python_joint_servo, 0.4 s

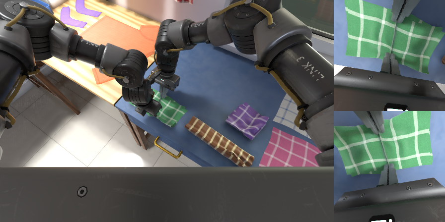R joints 89 -8 -126 66 -52 23 21, 524 16 795, -16 11 -98, 53 85 1, 2. L joints 85 11 -116 111 -61 -25 154, 440 66 795, 18 -11 -98, -53 -85 0, 2. Torso joints 733. Base. Head 0 62. Camera 113 0 1410, 47 0 -88, 0 -100 0
right.servo_j([1.551, -0.136, -2.195, 1.145, -0.910, 0.402, 0.371])
right.gripper.move(0.002)
left.servo_j([1.483, 0.194, -2.023, 1.931, -1.062, -0.434, 2.681])
left.gripper.move(0.002)
torso.move(0.733)
base.move(0.000, 0.000, 0.000)
head.move(-0.001, 1.081)

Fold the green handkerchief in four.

right.servo_j([1.560, -0.141, -2.192, 1.184, -0.920, 0.350, 0.403])
right.gripper.move(0.000)
left.servo_j([1.491, 0.199, -2.043, 1.957, -1.039, -0.466, 2.692])
left.gripper.move(0.000)
head.move(-0.004, 1.082)
